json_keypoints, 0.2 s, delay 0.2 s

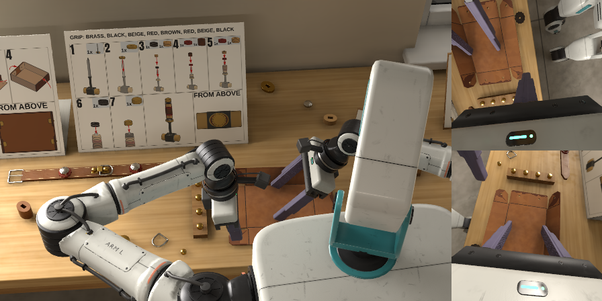R 483 35 21, 6 57 -82, 99 -11 0, 81. L 373 151 71, -2 -15 -99, -99 12 0, 0. Base. Camera -490 271 1407, 63 -7 -77, -14 -99 -2
{"right": {"points": [475.5, -33.3, 120.2, 432.7, 40.3, 21.6, 533.5, 28.7, 21.3]}, "left": {"points": [374.9, 168.9, 189.1, 363.1, 152.0, 70.5, 382.9, 149.7, 70.5]}, "base": [0.0, 0.0, 0.000]}

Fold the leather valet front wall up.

{"right": {"points": [475.0, -33.5, 122.9, 463.8, 36.8, 24.4, 501.7, 32.4, 24.4]}, "left": {"points": [368.8, 120.1, 184.3, 354.3, 83.3, 70.6, 374.1, 81.0, 70.5]}, "base": [-0.1, 0.0, 0.000]}
